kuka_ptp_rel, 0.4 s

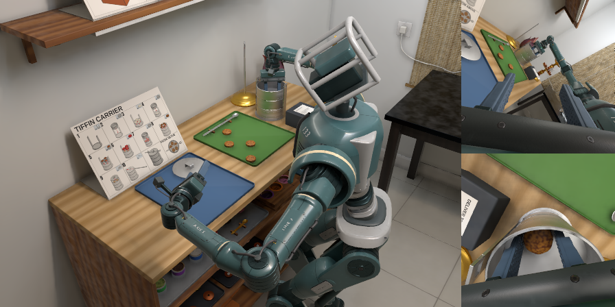R joints 106 84 -106 69 -82 96 -126, 375 -603 122, -6 13 -99, 93 37 -1, 47. L joints 50 71 -54 101 -12 62 -44, 429 194 245, 3 -100 0, -70 -2 71, 68. Torso joints 327. Base. Camera -11 1172 1050, 26 -78 -57, -95 -30 -3

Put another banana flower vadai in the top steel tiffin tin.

R: PTP_REL {A1 1.61, A2 -0.16, A3 1.68, A4 -0.14, A5 -0.93, A6 3.11, A7 0.38}
